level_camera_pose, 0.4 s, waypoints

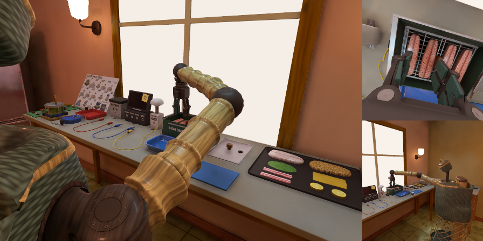R 13 333 1198, 4 100 5, 81 -1 -59, 54. Camera 1335, 1 31 95, 100 -3 0
R503583550504600505581499441054

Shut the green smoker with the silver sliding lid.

R537578528528593522566499425054
